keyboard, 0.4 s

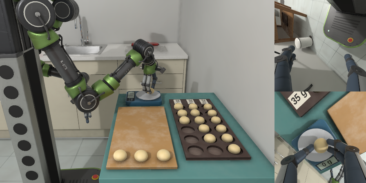R 61 424 1077, 0 100 0, -52 0 -85, 31, tips 0 -24 145, 12 24 146, -12 25 146. L -308 638 1164, 20 76 -62, -24 65 72, 126, tips 0 75 145, 12 -74 147, -12 -74 147. Base. Camera 1351, -1 38 93, 100 2 0

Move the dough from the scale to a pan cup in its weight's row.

R> d40 r2 s84 q1 x16
